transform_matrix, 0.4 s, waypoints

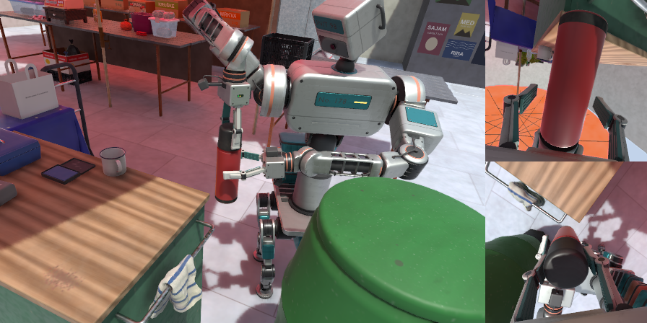R 421 -426 1088, 0 1 -100, -92 -39 0, 71. L 419 -428 989, -3 -99 -13, 100 -3 1, 112. Camera 1295 -451 1510, -86 7 -50, 3 100 9
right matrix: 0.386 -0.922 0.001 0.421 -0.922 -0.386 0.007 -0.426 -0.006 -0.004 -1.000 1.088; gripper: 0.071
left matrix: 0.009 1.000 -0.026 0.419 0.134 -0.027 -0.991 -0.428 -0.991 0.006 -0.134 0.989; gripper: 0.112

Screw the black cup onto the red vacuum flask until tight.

right matrix: 0.387 -0.922 -0.002 0.422 -0.922 -0.387 -0.001 -0.425 0.000 0.003 -1.000 1.090; gripper: 0.061
left matrix: 0.009 1.000 -0.024 0.420 0.134 -0.025 -0.991 -0.428 -0.991 0.006 -0.134 0.990
